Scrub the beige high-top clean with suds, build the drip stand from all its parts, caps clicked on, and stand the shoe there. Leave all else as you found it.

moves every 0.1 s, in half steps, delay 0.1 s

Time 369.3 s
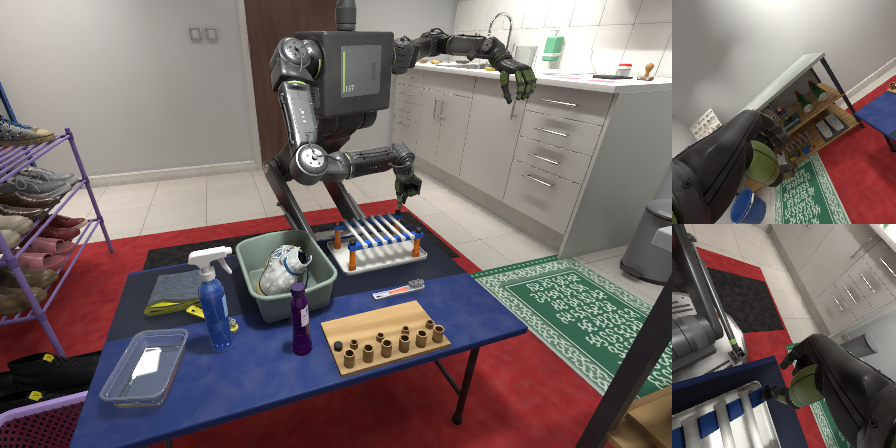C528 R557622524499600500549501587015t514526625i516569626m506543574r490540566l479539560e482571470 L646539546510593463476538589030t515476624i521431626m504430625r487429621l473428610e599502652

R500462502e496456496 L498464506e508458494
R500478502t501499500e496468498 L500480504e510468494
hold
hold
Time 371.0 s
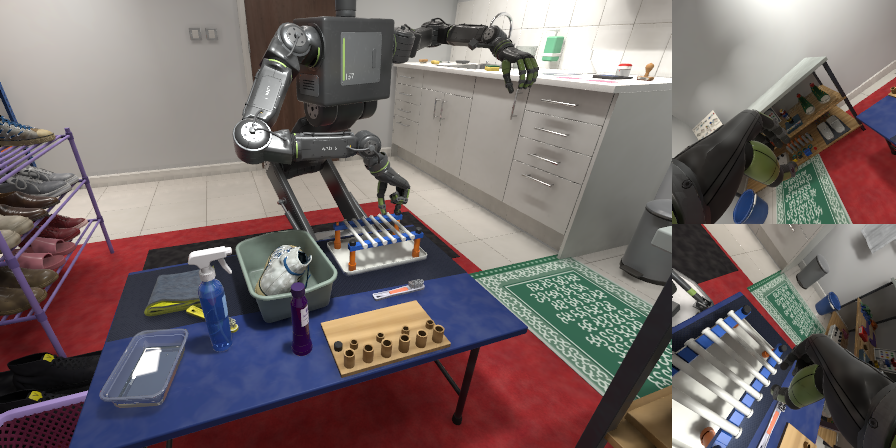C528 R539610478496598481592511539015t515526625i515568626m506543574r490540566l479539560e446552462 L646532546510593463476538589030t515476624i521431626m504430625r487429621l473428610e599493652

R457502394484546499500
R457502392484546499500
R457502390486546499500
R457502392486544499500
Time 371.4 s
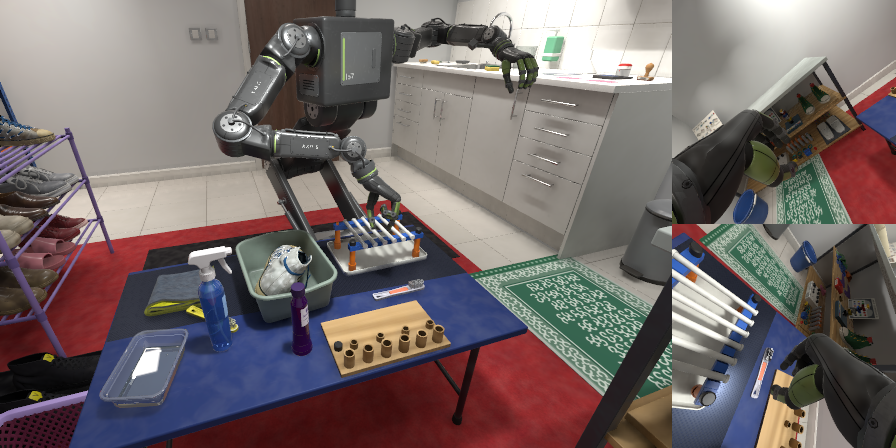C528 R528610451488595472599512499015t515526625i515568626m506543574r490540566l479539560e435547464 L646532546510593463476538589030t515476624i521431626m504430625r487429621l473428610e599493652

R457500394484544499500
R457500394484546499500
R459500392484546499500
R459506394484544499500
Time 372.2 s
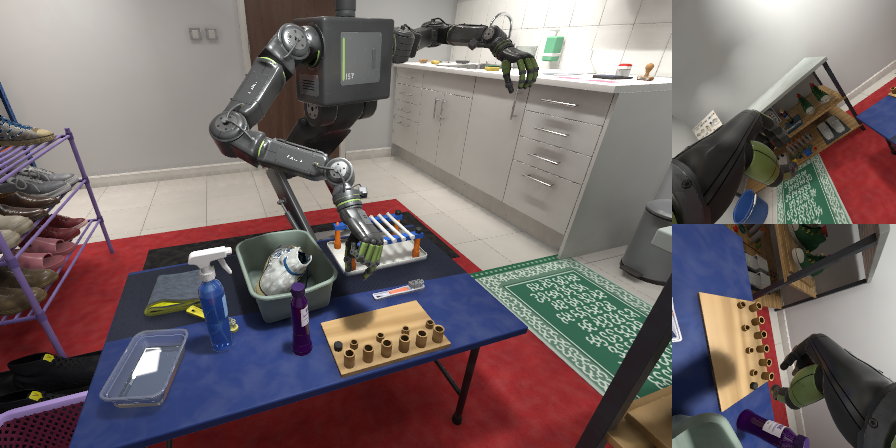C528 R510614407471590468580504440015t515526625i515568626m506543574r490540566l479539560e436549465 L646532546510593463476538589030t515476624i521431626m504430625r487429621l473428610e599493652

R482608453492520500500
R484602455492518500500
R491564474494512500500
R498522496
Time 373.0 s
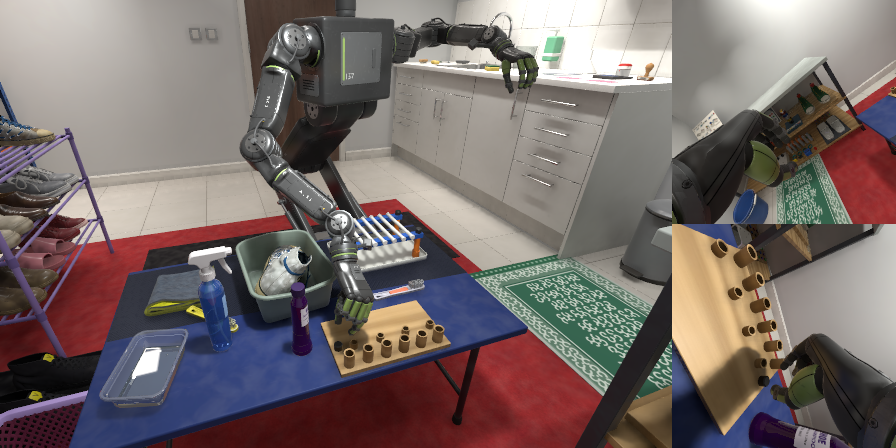C528 R505639393465588467567499425015t515526625i515568626m506543574r490540566l479539560e451561469 L646532546510593463476538589030t515476624i521431626m504430625r487429621l473428610e599493652

R488534491
R485536489
R486530491
R490524495500500498500
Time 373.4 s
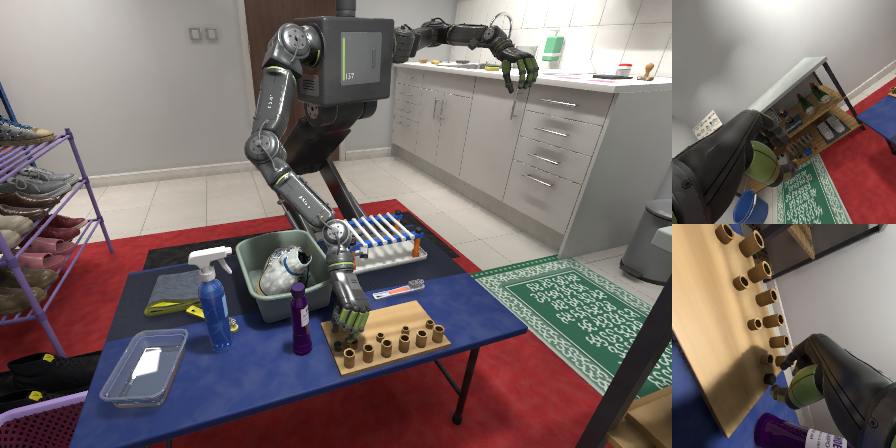C528 R503644391465588467567499426015t515526625i515568626m506543574r490540566l479539560e455562469 L646532546510593463476538589030t515476624i521431626m504430625r487429621l473428610e599493652

R492518496
R496514498500500500500
R496510498
hold
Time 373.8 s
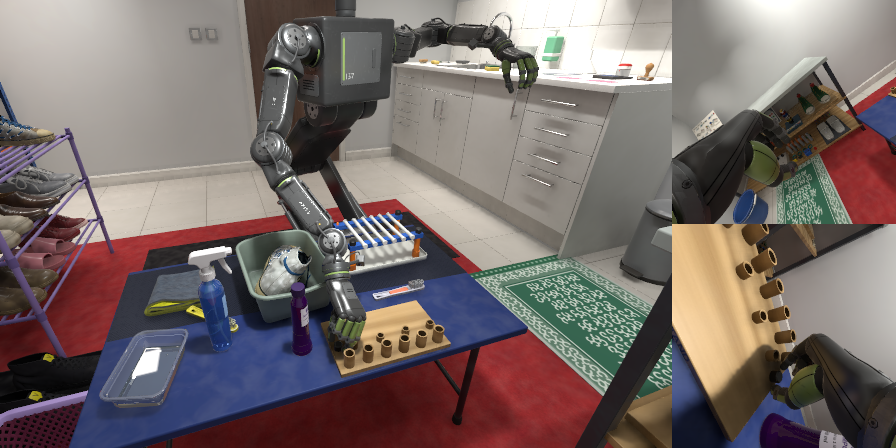C528 R501649390466588468567499426015t515526625i515568626m506543574r490540566l479539560e458563470 L646532546510593463476538589030t515476624i521431626m504430625r487429621l473428610e599493652

hold
R500500504
hold
Rt500506500i501493500
hold
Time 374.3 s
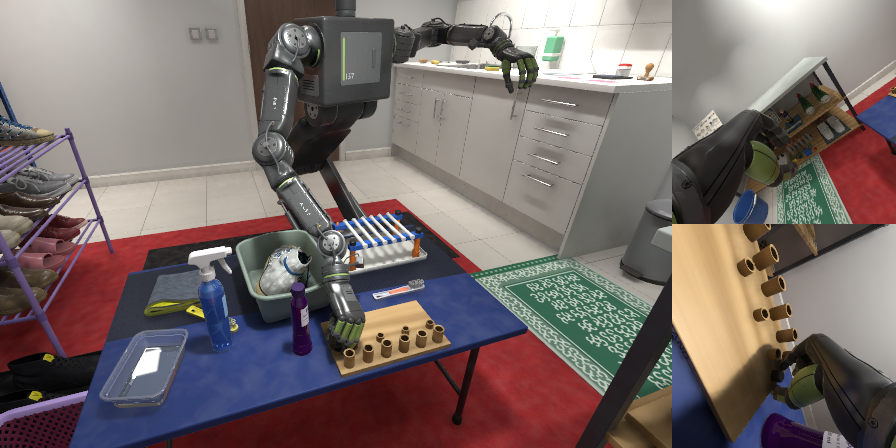C528 R500650389466588468567499426014t515526625i515568626m506543574r490540566l479539560e459563470 L646532546510593463476538589030t515476624i521431626m504430625r487429621l473428610e599493652

Rt500506500i501493500
Rt500506500i500495500
R500500502t500505498i500494498m500500499r500500499l500500499
Rm500500497r500500497l500500498
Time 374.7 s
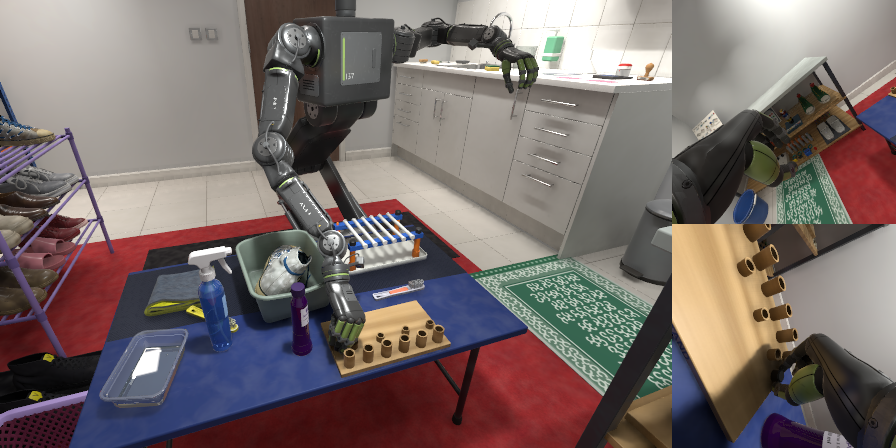C528 R501649389466588468567499426007t515531625i516562627m506543574r490540566l479539560e459563470 L646532546510593463476538589030t515476624i521431626m504430625r487429621l473428610e599493652

Rl501500497
Rm500500497r500500497
Rm500500497r500501498l500501498
hold
hold
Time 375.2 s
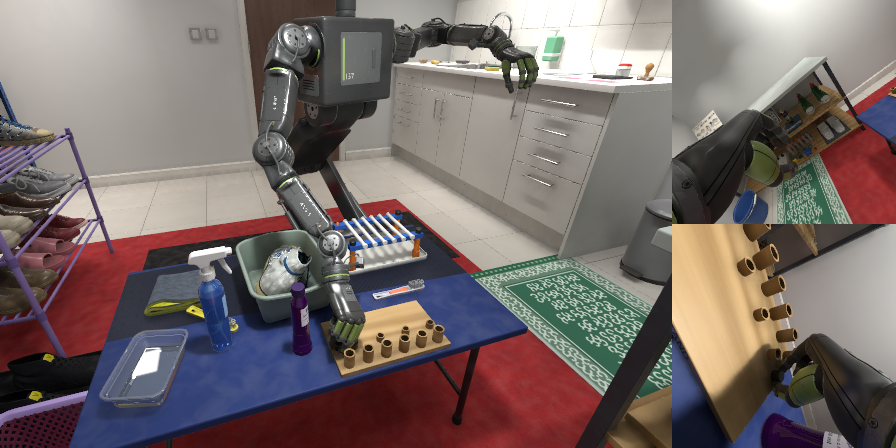C528 R500650389466588468567499426006t515531624i516560625m506544570r490540562l479540556e459563470 L646532546510593463476538589030t515476624i521431626m504430625r487429621l473428610e599493652

hold
hold
R500498502
Rm500500499r500501499l501500499
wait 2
R500490504
R500482504
R498478502
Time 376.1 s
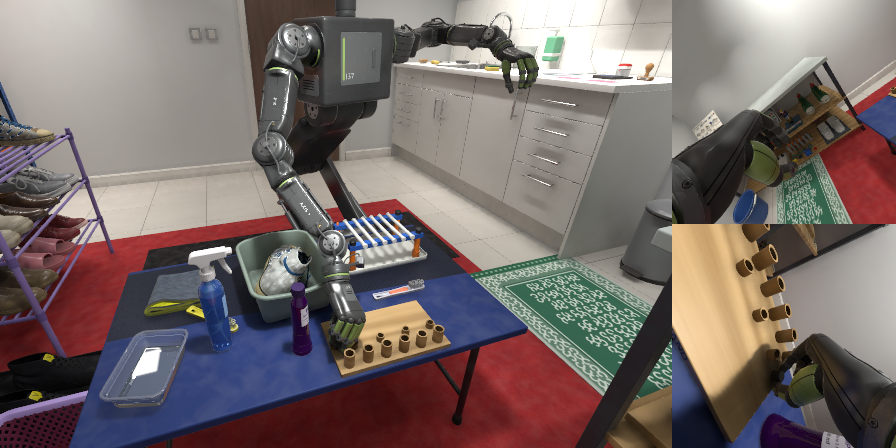C528 R501648389466588468567499426006t515531624i516560625m506544568r490542561l479540555e457562469 L646532546510593463476538589030t515476624i521431626m504430625r487429621l473428610e599493652

R498472504
R500458510
R499442518e453476486
R500422534500498500500
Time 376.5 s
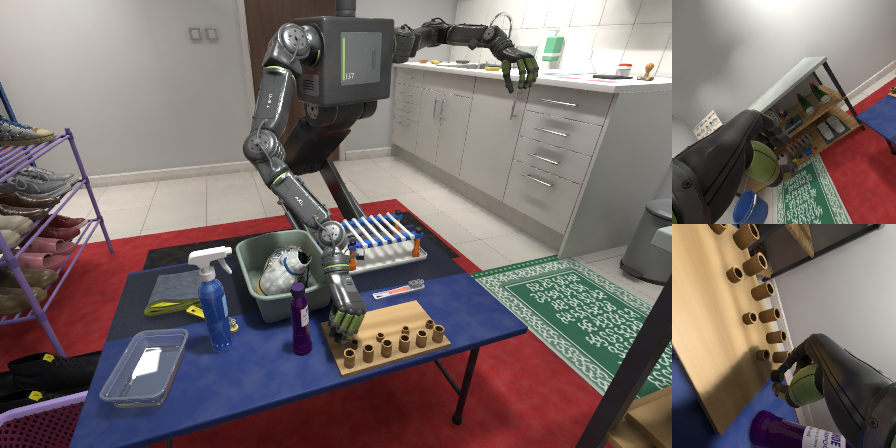C528 R501640390466588467567499426006t515531624i516560625m506544568r490542561l479540555e449559468 L646532546510593463476538589030t515476624i521431626m504430625r487429621l473428610e599493652

R501408552500496500500t501505499r500500499
R503400560t501506499i501495499m500500499
R503406566502496500500t501507498i501494498m500500498r500500498l500501499
R502438588502496502500t501508498i501493498
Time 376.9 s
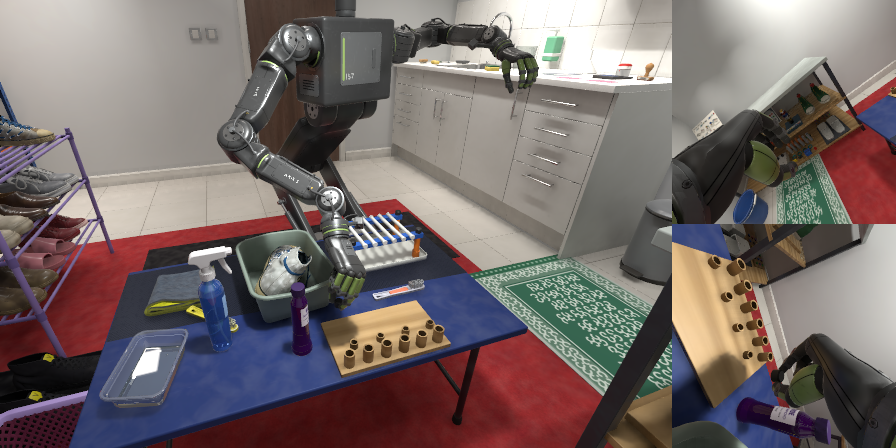C528 R501620401467588467569498427006t515531624i516560626m506544568r490541560l479540555e433551468 L646532546510593463476538589030t515476624i521431626m504430625r487429621l473428610e599493652

R503474610500494502500m500500498r500501498l500501498
R504496620500494500500m500500498e469500524
R504502622500494500500e475504523
R504504622500494502500
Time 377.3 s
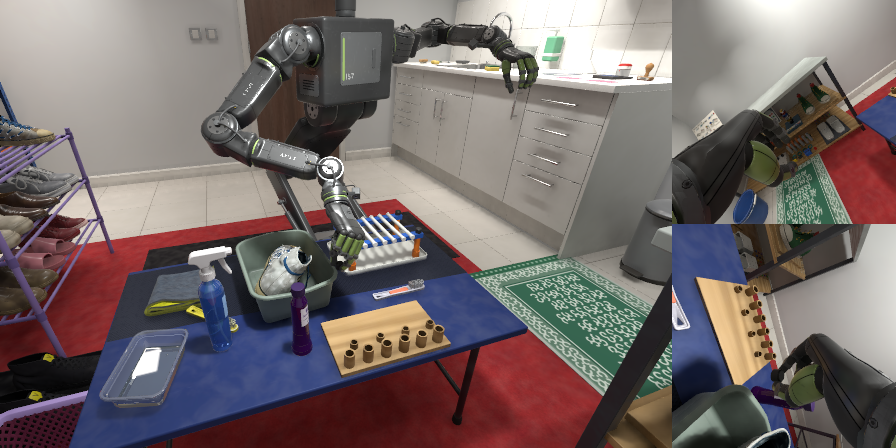C528 R501614421468588466572499430005t515532624i516560625m506544566r490542558l479541553e427550472 L646532546510593463476538589030t515476624i521431626m504430625r487429621l473428610e599493652

R504504624502494502500
R504502622502494500500
R504502622500494500500
R504504622500494502500
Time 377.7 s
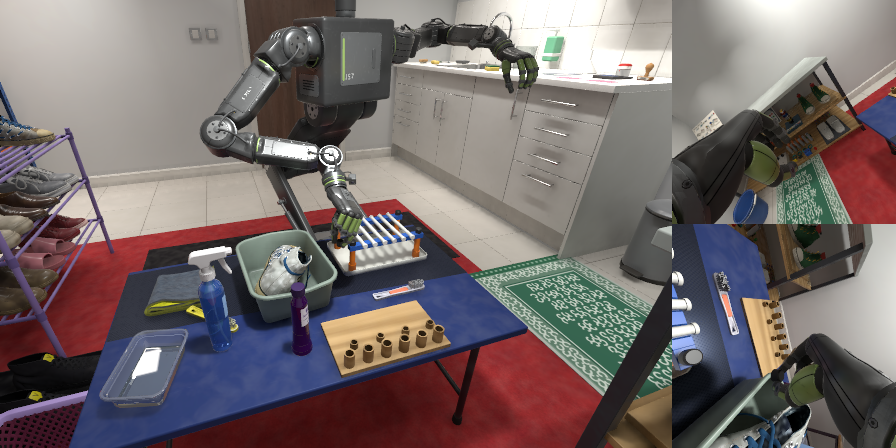C528 R502614450470588464575499434005t515532624i516560625m506544565r490542558l479541553e423556481 L646532546510593463476538589030t515476624i521431626m504430625r487429621l473428610e599493652

R504504622500494502500
R504502620500492500500e502526544
R502504620500492500500e504526546
R502512614500494502500e507528552
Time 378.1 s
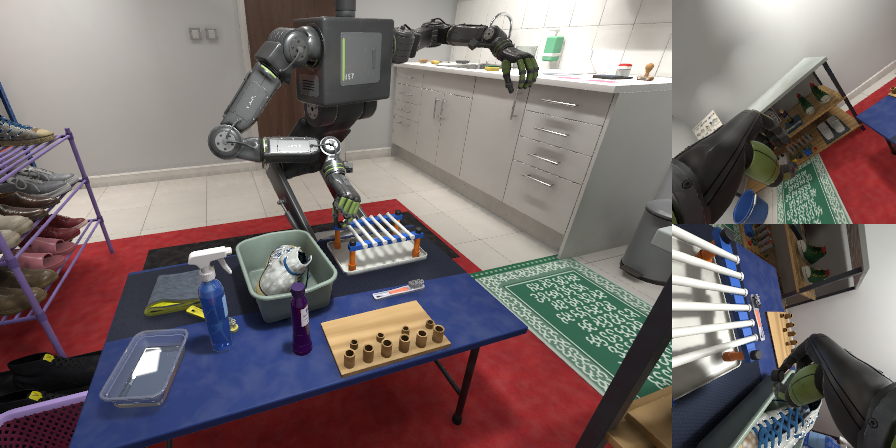C528 R503614476472588463579499438005t515532624i516560625m506544565r490542558l479541553e424563493 L646532546510593463476538589030t515476624i521431626m504430625r487429621l473428610e599493652

R503522606502496502500e509526554
R502526588500496500500e508520546
R501526566500496500500
R500528540
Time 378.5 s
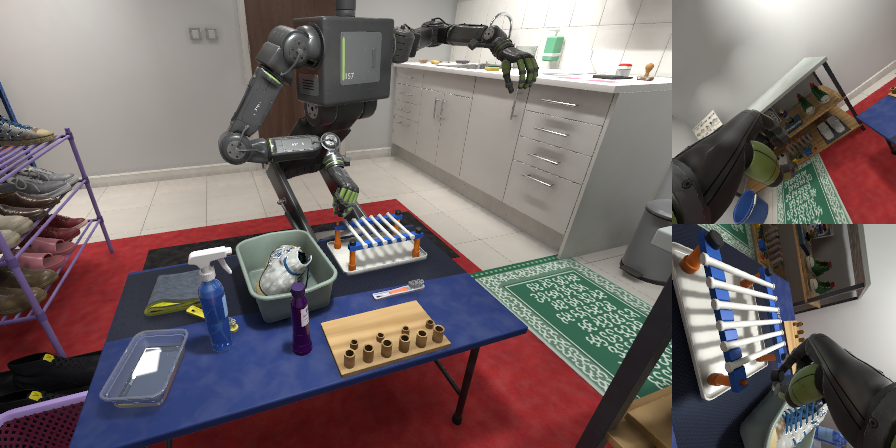C528 R503618497473588462581499441005t515532624i516560625m506544565r490542558l479541553e426568504 L646532546510593463476538589030t515476624i521431626m504430625r487429621l473428610e599493652

R501530518
R500522506
hold
R500502502
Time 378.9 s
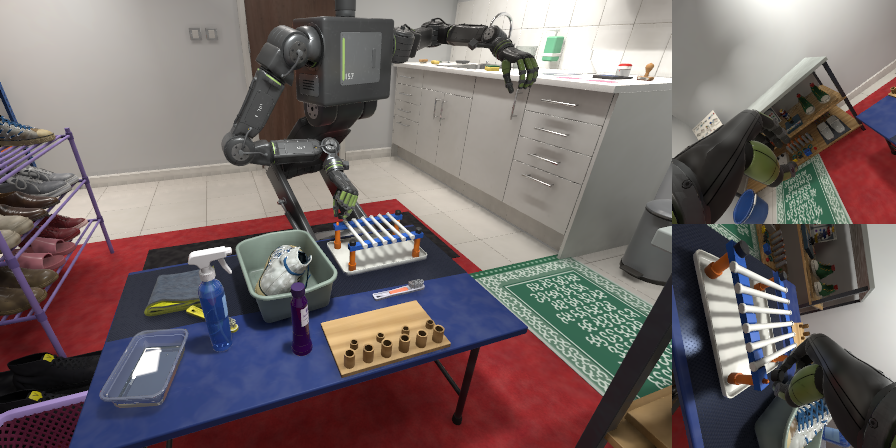C528 R503623501473588462581500442005t515532624i516560625m506544565r490542558l479541553e426569505 L646532546510593463476538589030t515476624i521431626m504430625r487429621l473428610e599493652

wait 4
R500504500
hold
hold
hold
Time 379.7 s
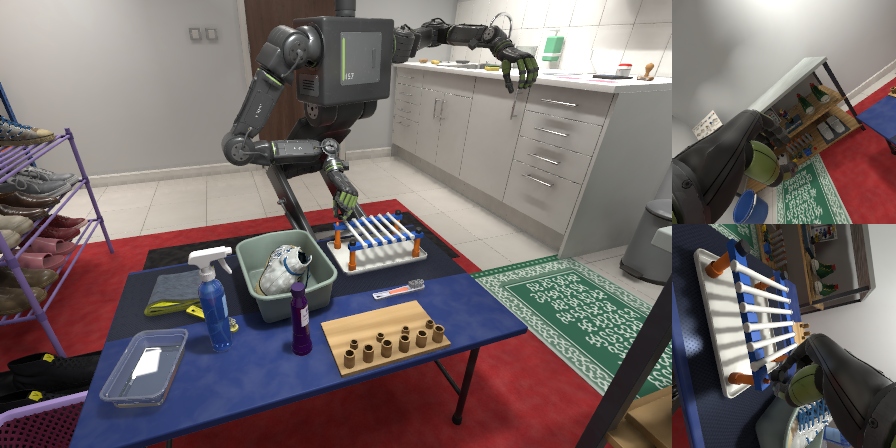C528 R503623501473588462581500442005t515532624i516560625m506544565r490542558l479541553e426569505 L646532546510593463476538589030t515476624i521431626m504430625r487429621l473428610e599493652

R498502502
R494504502498500502500
R492508502
R492508502
R490508502498500502500
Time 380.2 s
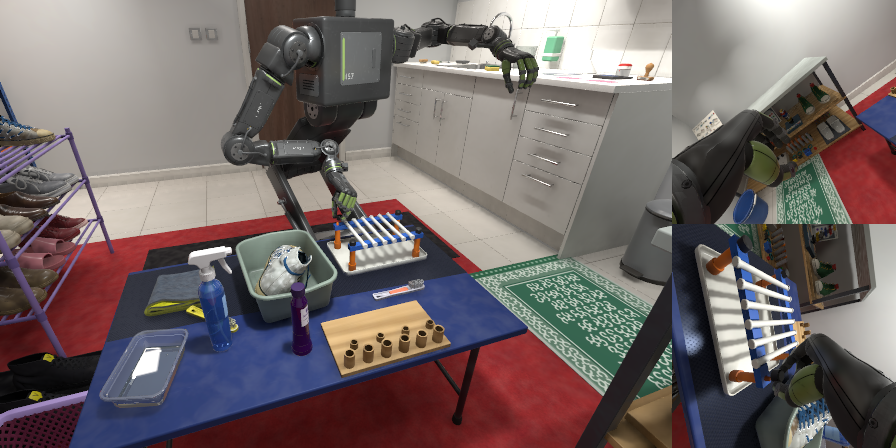C528 R502624501472588461581500442005t515532624i516560625m506544565r490542558l479541553e426568505 L646532546510593463476538589030t515476624i521431626m504430625r487429621l473428610e599493652

R494510502
R498510502
R500510502
R500512502
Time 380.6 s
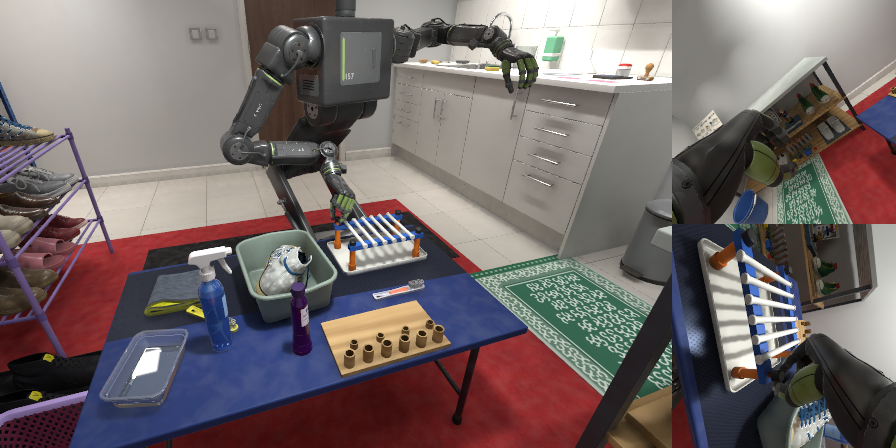C528 R501626501471587461581501442005t515532624i516560625m506544565r490542558l479541553e425568506 L646532546510593463476538589030t515476624i521431626m504430625r487429621l473428610e599493652

R500512502
R500512502
R500510502
hold
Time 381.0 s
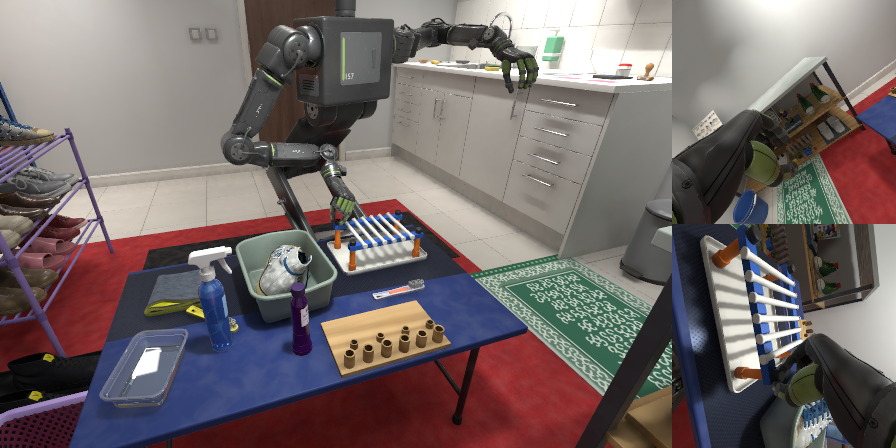C528 R501628501471587461581501442005t515532624i516560625m506544565r490542558l479541553e426569506 L646532546510593463476538589030t515476624i521431626m504430625r487429621l473428610e599493652

hold
Rt500506499r499500499
Rt500503499i501497499r500500499
Rt500499500i500501500r501500500
Rt500497500i499503500r500500501
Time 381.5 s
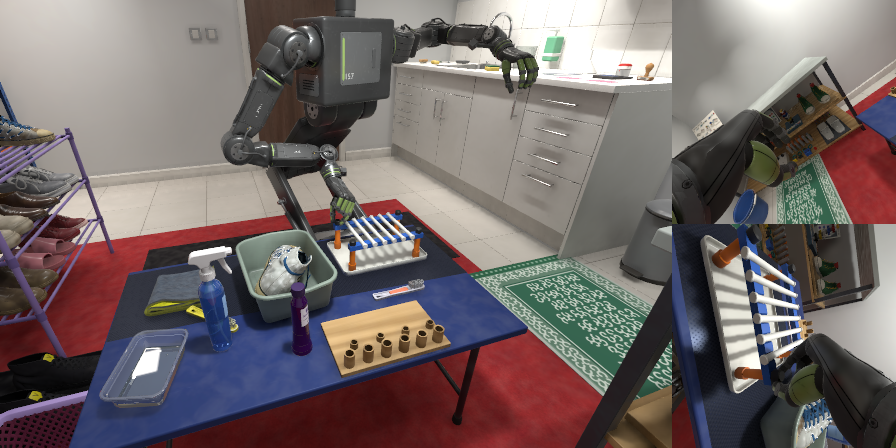C528 R501628501471587461581501442006t515531624i516561625m506544565r490542558l479541552e426569506 L646532546510593463476538589030t515476624i521431626m504430625r487429621l473428610e599493652

Rt500496500i499504500
Rt500494500i499507500m500500502r500499502l500499502
Rt500497500i500505500m500499505r500499505l500500503
Rm500500504r500499505l500499503
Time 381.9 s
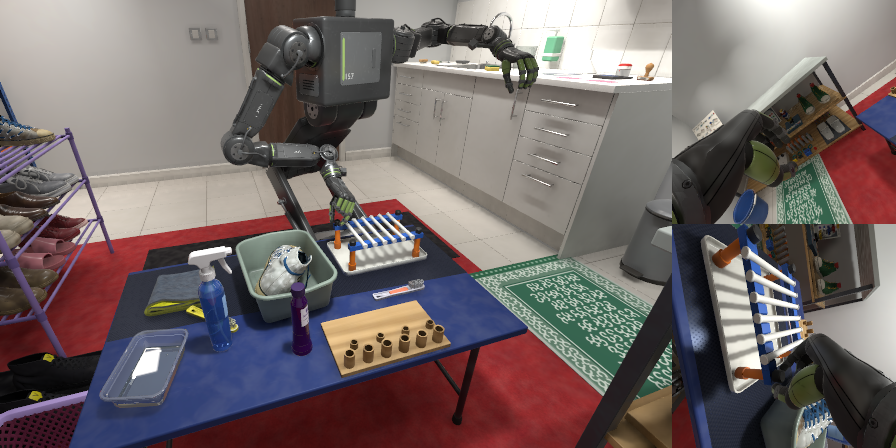C528 R501628501471587461581501442013t515527624i515565625m506544565r490542559l479541553e426568506 L646532546510593463476538589030t515476624i521431626m504430625r487429621l473428610e599493652

Rm500500502r500499505l500500503
R500490502m500500502r500500502
R500474502m500500502r500500502l500500502
R502470498506500496500m500500502
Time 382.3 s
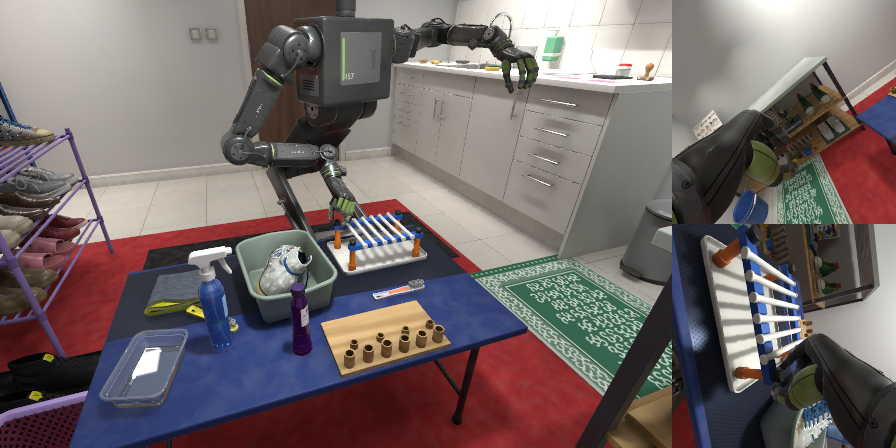C528 R501628501471587461581501442015t515525624i515568625m506543570r490540565l478540557e425568506 L646532546510593463476538589030t515476624i521431626m504430625r487429621l473428610e599493652

R506478494514500491500m500500502
R508490492521500485500m500500502l500499501
R507498490527500481500m500500502e473464449
R507502488529500479500m500500502
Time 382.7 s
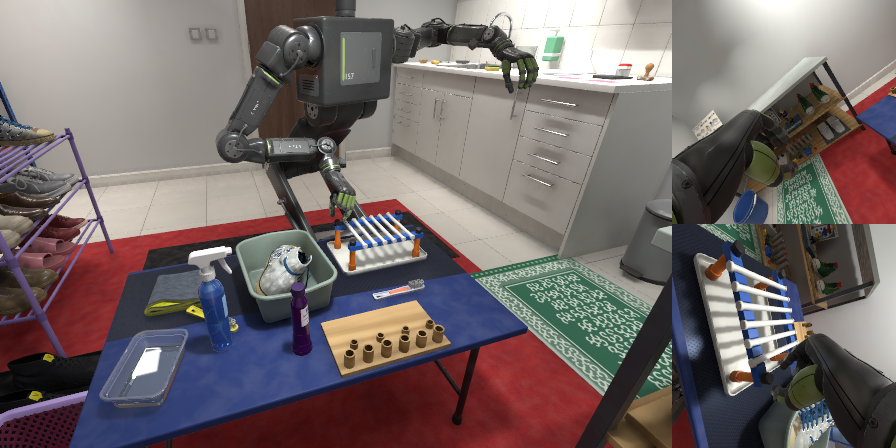C528 R502623500477592469581501442015t515525624i515568626m507543572r490541566l478540558e422565502 L646532546510593463476538589030t515476624i521431626m504430625r487429621l473428610e599493652

R507504488529500477500l501500501
R507504488529500477500
R507504488529500479500
R506504492521500485500
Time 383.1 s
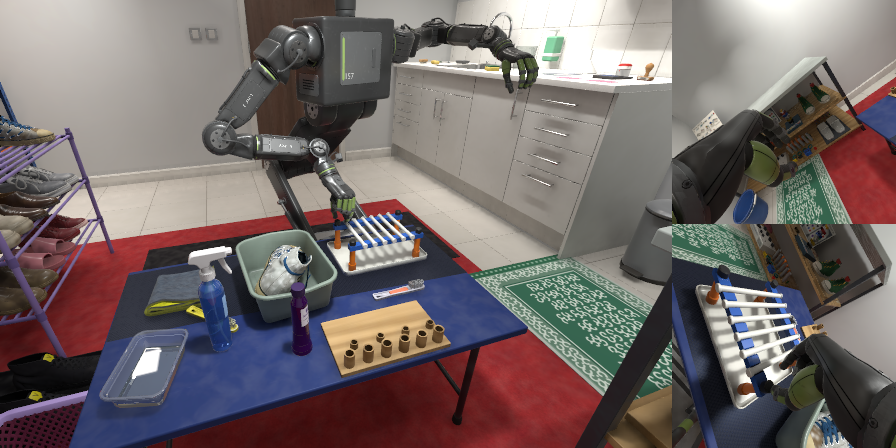C528 R504623497495600493581500442015t515525624i515568626m507543574r490541566l479539559e416555491 L646532546510593463476538589030t515476624i521431626m504430625r487429621l473428610e599493652

hold
hold
R500502502
R502504500
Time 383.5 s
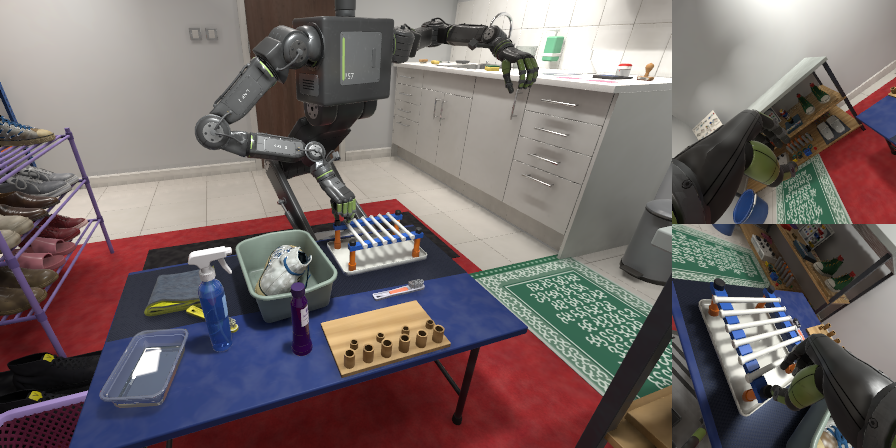C528 R505624497500600500581500442015t515525624i515568626m507543574r490541566l479539560e415553489 L646532546510593463476538589030t515476624i521431626m504430625r487429621l473428610e599493652

R502508500
R502510502
R500512504
R498518502
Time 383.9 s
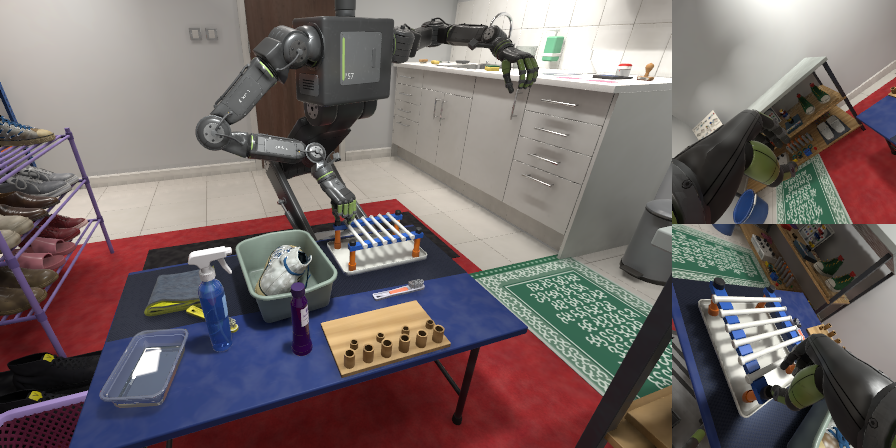C528 R505625496500600500581500442015t514526624i515568626m507543574r490541566l479539560e415554490 L646532546510593463476538589030t515476624i521431626m504430625r487429621l473428610e599493652

R496526502
R496530502t502499501
R496528502498500500500t503498502
R494528500
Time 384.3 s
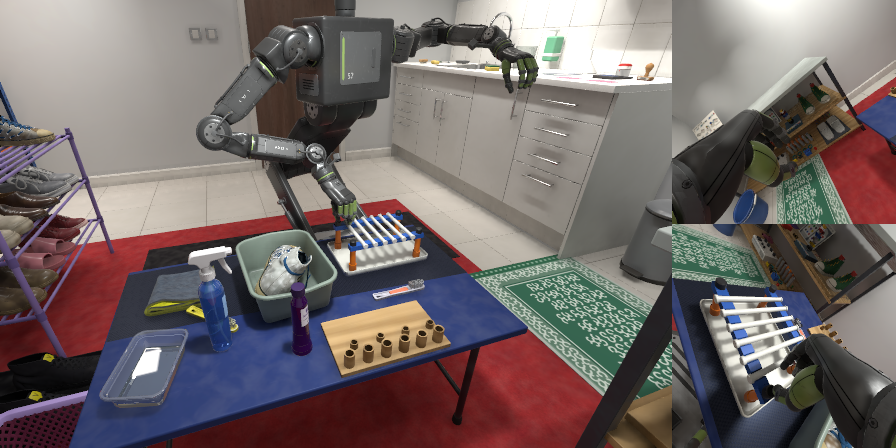C528 R506625497500600501582501442013t513527623i515568626m507543574r490541566l479539560e416554490 L646532546510592463476538589030t515476624i521431626m504430625r487429621l473428610e599493652

Rt504497502
Rt504496502
Rt504495502
hold
Rt505494502
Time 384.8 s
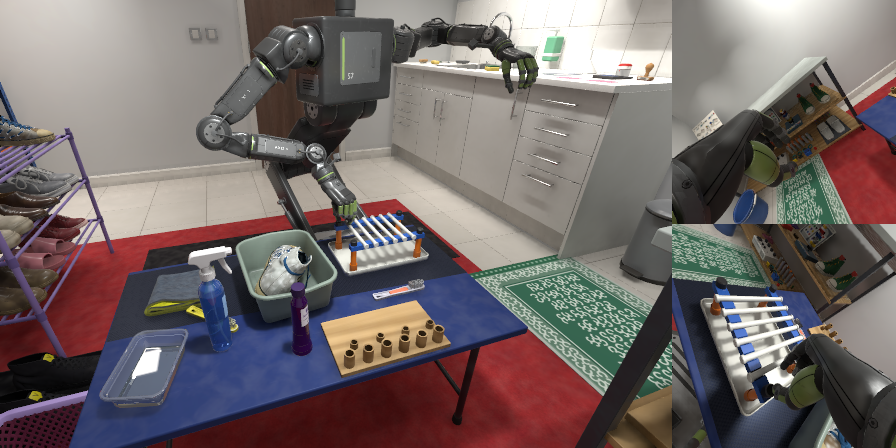C528 R506625496500600501582501442012t514528624i515568626m507543574r490541566l479539560e416554489 L646532546510593463476538589030t515476624i521431626m504430625r487429621l473428610e599493652

hold
Rt504492503
hold
Rt503491503
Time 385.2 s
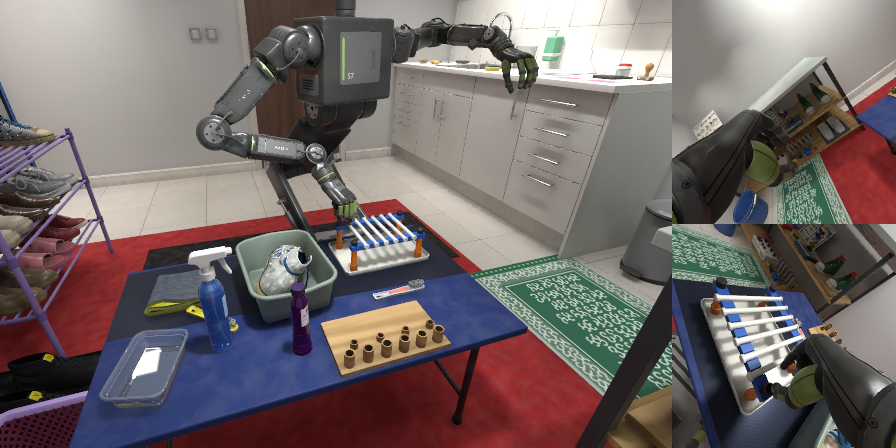C528 R506625496500600501582501442012t516529624i515568626m507543574r490541566l479539560e416554489 L646532546510593463476538589030t515476624i521431626m504430625r487429621l473428610e599493652

Rt503490502
Rt502489502
Rt502488502
Rt501488502
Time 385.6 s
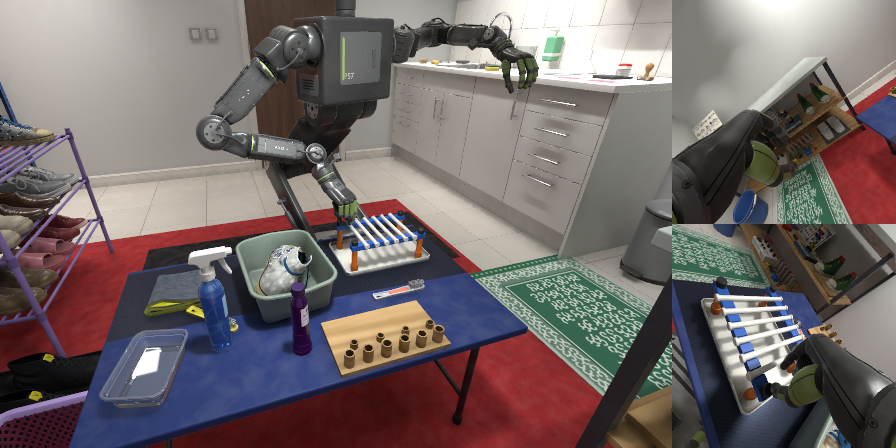C528 R506625496500600501582500442012t517529624i515568626m507543574r490541566l479539560e416554489 L646532546510593463476538589030t515476624i521431626m504430625r487429621l473428610e599493652

Rt501487502
Rt500487501
Rt500486501
hold
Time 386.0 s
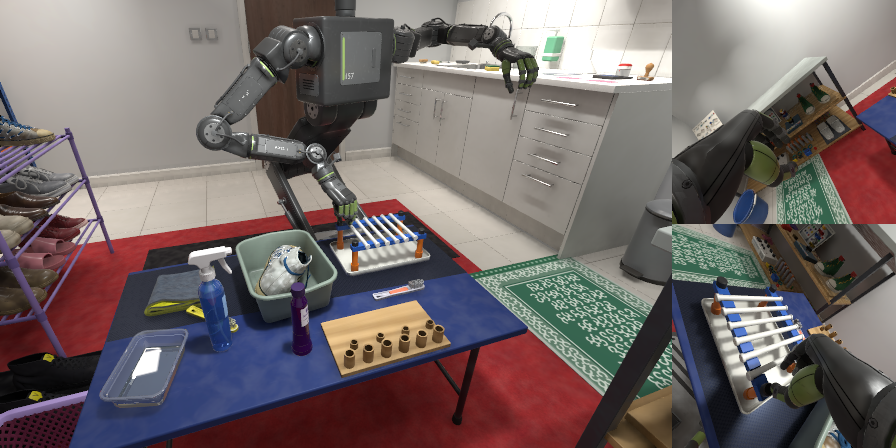C528 R506625496500600501582500442013t517528624i515568626m507543574r490541566l479539560e416554489 L646532546510593463476538589030t515476624i521431626m504430625r487429621l473428610e599493652

Rt499486502
hold
Rt498486503
hold
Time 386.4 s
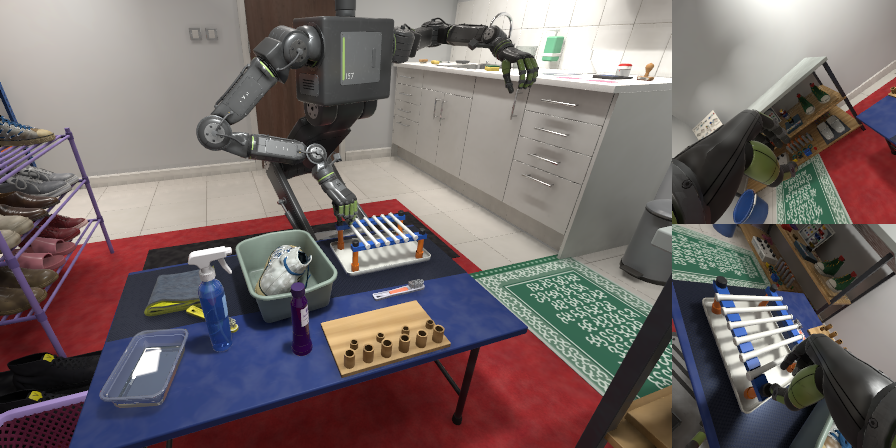C528 R506625496501600501582500442014t517527624i515568626m507543574r490541566l479539560e416554489 L646532546510593463476538589030t515476624i521431626m504430625r487429621l473428610e599493652

Rt497485502
Rt497485502
hold
R488524505t496484502
R488510505
R488490505t496483502
R494462504e491480482
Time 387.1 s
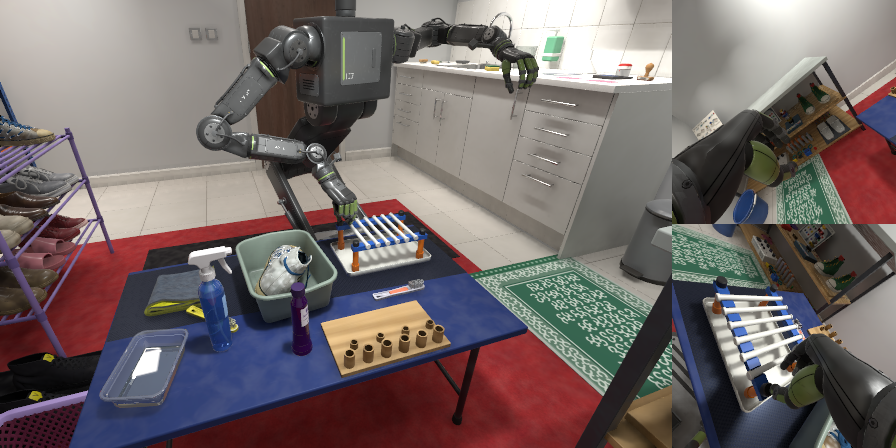C528 R505625496499600501581501442023t515518626i515568626m507543574r490541566l479539560e415553490 L646532546510593463476538589030t515476624i521431626m504430625r487429621l473428610e599493652

R500450504t501506499
R500470502t502513498
hold
Rt501506499
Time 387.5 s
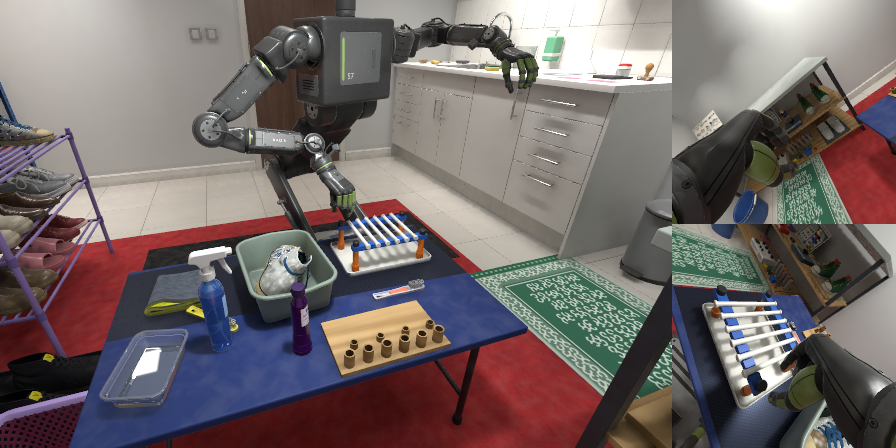C528 R505617497500600500581500442019t515521625i515568625m507543574r490541566l479539560e414551487 L646532546510593463476538589030t515476624i521431626m504430625r487429621l473428610e599493652

Rt500503500
B498501500
B488504500
B474510500
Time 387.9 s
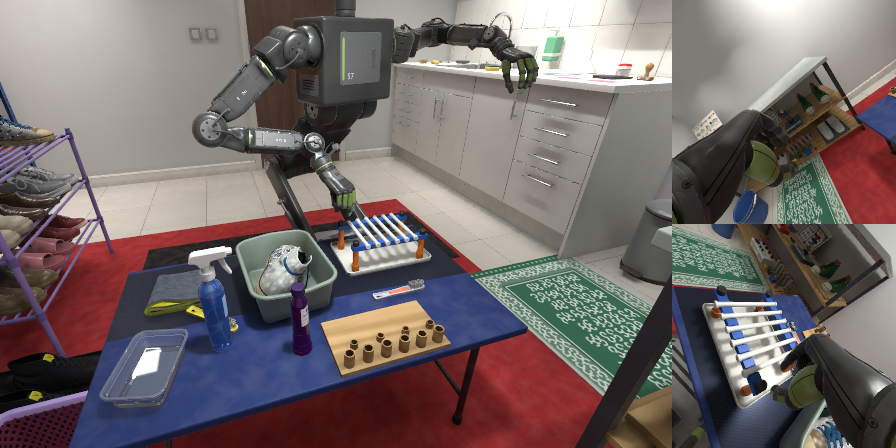C528 R505617498500600500581500442015t515525625i515568626m507543574r490541566l479539560e413551489 L646532547510593464476538589030t515476624i521431626m504430625r487429621l473428610e599493654

B461515500
B452518501
B449519501
B452518500
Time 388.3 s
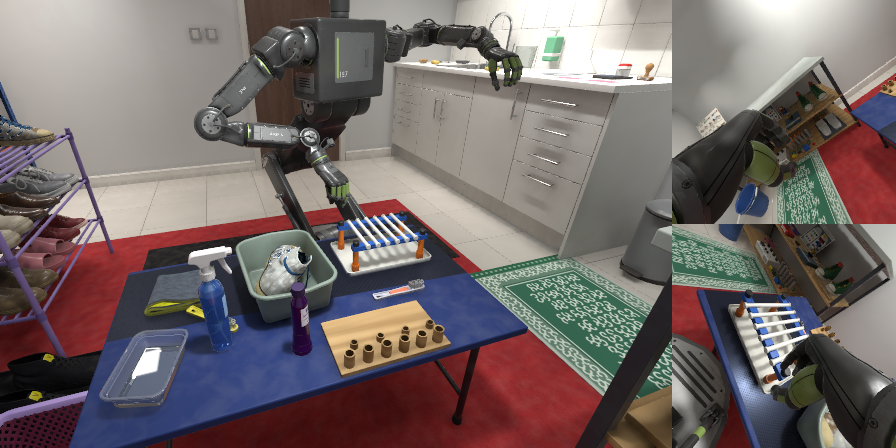C528 R500617518500600500582500442015t515526625i515568626m507543574r490541566l479539560e407551509 L641532568510593463475538589030t515476624i521431626m504430625r487429621l473428610e592493674

B460515499
B473510500
B488504500
hold
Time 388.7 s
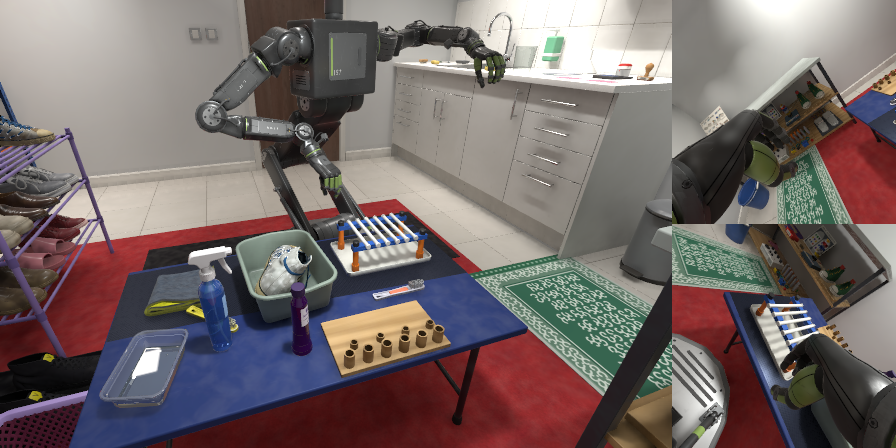C528 R494617532500600499582500442015t515526625i515568625m507543574r490541566l479539560e403550521 L635531582510592463476539589030t515476624i521431626m504430625r487429621l473428610e588493686

hold
hold
hold
hold
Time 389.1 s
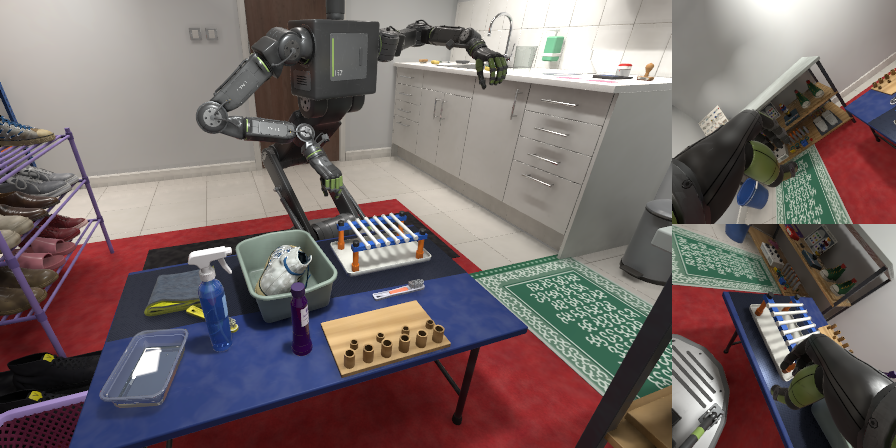C528 R495617530500600500582500442015t515526625i515568625m507543574r490541566l479539560e403550521 L636532580510593463476538589030t515476624i521431626m504430625r487429621l473428610e588493687

hold
hold
hold
hold
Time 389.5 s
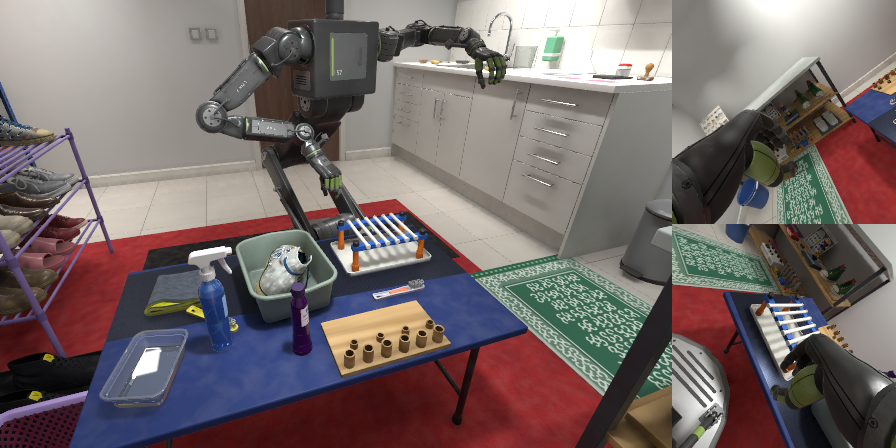C528 R495617531500600500582500442015t515526625i515568626m507543574r490541566l479539560e403550521 L636532580510592463476538589030t515476624i521431626m504430625r487429621l473428610e588493687

hold
Rt500497501i500505501m499500504r500499501
Rt500486502i500516502m499503518r500496510l500500502
Rt500473501i503526501m498522541r498506534l501499522
Rt500469498i504526499m498547545r496544553l497519545
Rt500477496i505521496m499558529r496561543l493555541
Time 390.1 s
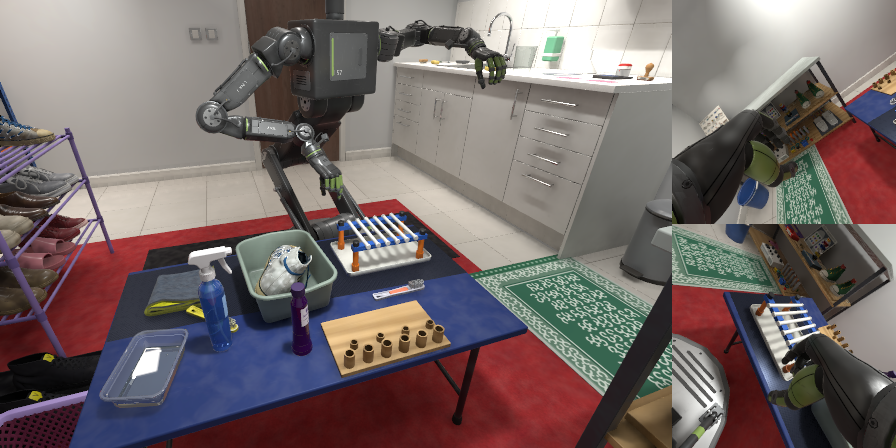C528 R495617531500600500582500442052t515505627i517590627m505554607r490540592l480537575e403550521 L636532580510592463476538589030t515476624i521431626m504430625r487429621l473428610e588493687

Rt500488497m500536509r499556517l492563518
Rm500520500r502526500l495543497
Rr501512498l500515494
Rl500505497
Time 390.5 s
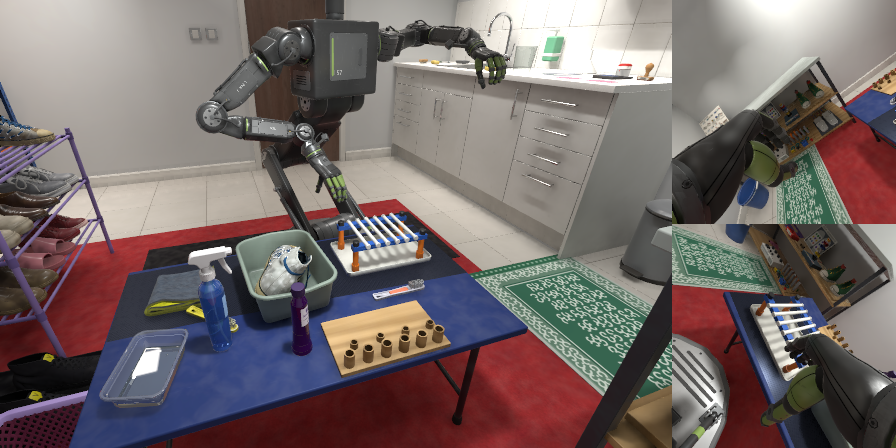C528 R495617531500600500582500442096t515488623i521606624m504604626r487602622l471601604e403550521 L636532580510592463476538589030t515476624i521431626m504430625r487429621l473428610e588493687

R497500484500498504500t500509502i500485502m500489500r500491499l501493504
R495498440503492512500t500511502i500483502r500489500l500493504
R495494402503488518500t500514501i500485501m500489500r500489500
R494492386503486520500t500510500i500489500m500489500r500488500l501493503
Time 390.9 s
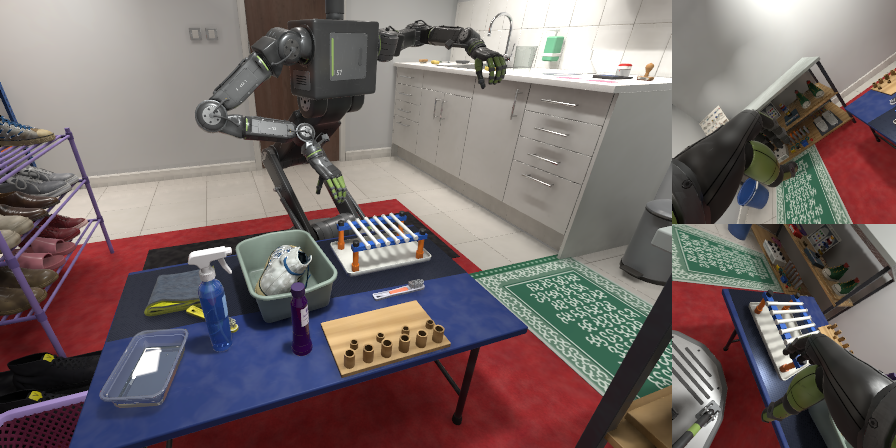C528 R494616522494600500584506445081t515497625i521591626m504595626r488596622l472596606e405546513 L636532580510592463476538589030t515476624i521431626m504430625r487429621l473428610e588493687

R494490388505486520500t500508500i500489500m500489500r500489500l501490503
R494490388505486520500t500509500i500489500m500488500r500489500l500489502
R495490390503486520500t500509500i500489500m500488500r500488500l500488500
R495492390503486520500t500508500i500488500m500488500r500488500l500490500
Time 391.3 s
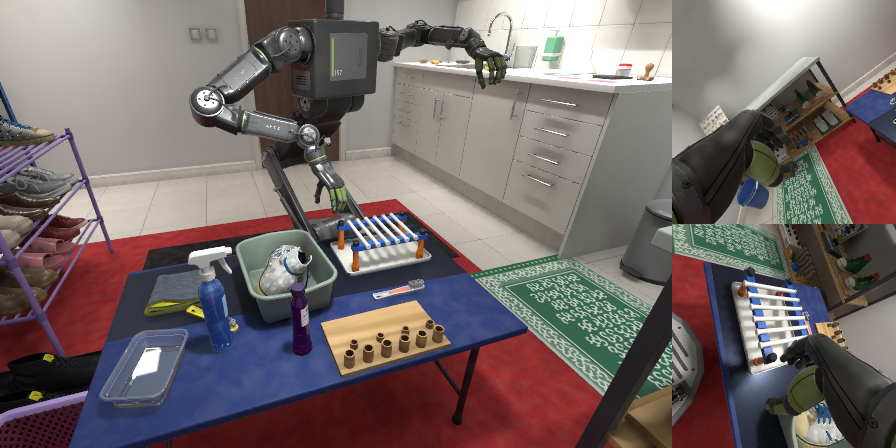C528 R493614497478598502587520455055t515509625i521577626m504581626r488582622l473584610e409537502 L636532580510593463476538589030t515476624i521431626m504430625r487429621l473428610e587493687

R495492392505486520500t500508500i500494500m500487500r500488500l500489500
R495492392505486520500t500509500i500494500m500494500r500494500l500490500
R495492392505486520500t500511499m500494499r500494500l500496500
R495492392503486520500t500503499i500496499m500497499l500496500
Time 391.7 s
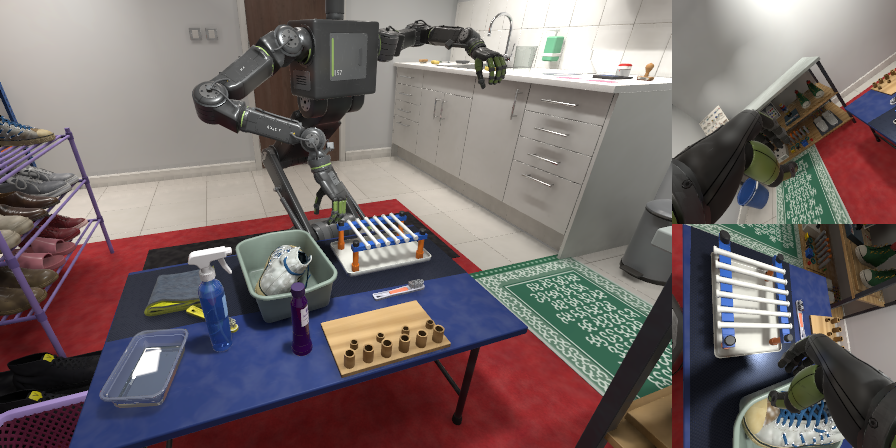C528 R492612473463593502587535465033t515520625i521567626m504569626r488569622l473570609e417536494 L636532580510593463476538589030t515476624i521431626m504430625r487429621l473428610e587493687

R495492392503486520500t501516496i500490497m500493498l500498500
R495494392503486520500t500503500i500499500m499500500
R495494396503486520500t501515496i500493498m500497499
R493494402503486520500t499497501i500505501m500502501
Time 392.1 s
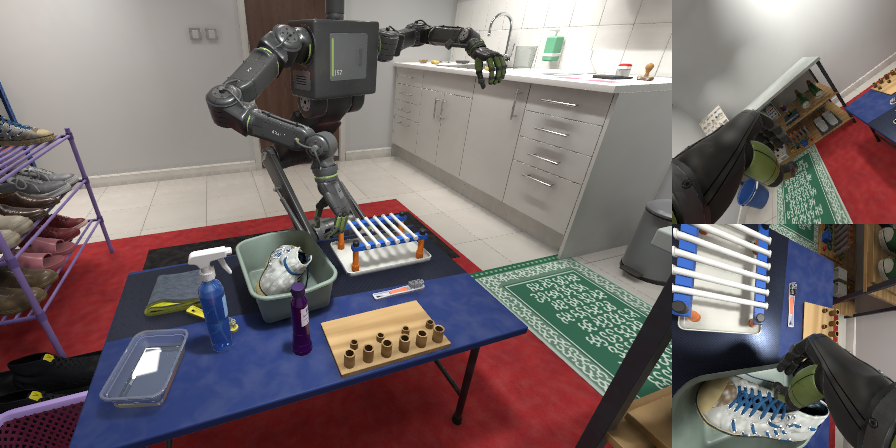C528 R491610451451587501584547474016t516531623i521560624m504564624r488566622l472568609e427537489 L636532580510593463476538589030t515476624i521431626m504430625r487429621l473428610e587493687

R494496414501488518500
R491502434501490512500
R486510457500492508500
R481518481
